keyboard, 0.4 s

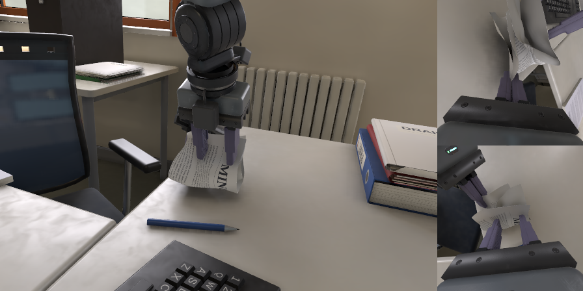R 12 204 498, 10 94 32, 95 0 -31, 40. L -31 267 583, -10 73 -67, -79 -47 -39, 6. Base. Camera 291, 3 36 93, 100 -7 0

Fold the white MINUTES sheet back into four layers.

R> d2 f3 w7
